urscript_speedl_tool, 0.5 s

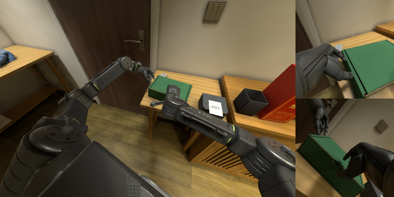R 117 419 416, 11 87 48, 20 -50 84, 19, tips 12 17 105, 13 61 105, 5 36 61, -8 34 54, -18 33 49. L 26 422 554, 56 77 -30, -46 -1 -89, 23, tips 12 -15 105, 12 -64 106, 5 -36 62, -8 -34 55, -18 -33 49. Base. Camera 508, 0 73 68, 100 0 0

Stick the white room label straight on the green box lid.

speedl(in_tool([-0.220, -0.059, -0.054, -0.01, -0.03, 0.07]), a=5) # right
rq_move(221) # right
set_thumb([0.000, 0.005, 0.000]) # right
set_index([0.000, -0.005, 0.000]) # right
set_middle([0.000, 0.002, -0.001]) # right
set_ring([0.000, -0.002, 0.000]) # right
set_little([0.002, 0.000, 0.000]) # right
speedl(in_tool([0.047, -0.042, -0.066, -0.12, -0.17, -0.37]), a=5) # left
rq_move(255) # left
set_thumb([0.007, -0.068, -0.016]) # left
set_index([0.009, 0.068, -0.016]) # left
set_middle([0.001, 0.000, -0.003]) # left
set_ring([0.000, 0.000, -0.002]) # left
set_little([0.001, 0.002, -0.002]) # left
set_base([0.000, 0.000, 0.000])
